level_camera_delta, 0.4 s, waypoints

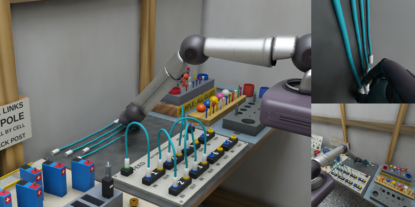R -66 702 1607, 43 63 64, -83 -1 56, 3, tips 15 34 125, 15 62 127, 6 43 74, -10 40 66, -21 39 60. Base. Camera 714, 1 35 94, 100 -3 0

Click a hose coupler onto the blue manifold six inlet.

R503503500499500500497t502514494i503480493m500500496r500500495l501500496 B500500500
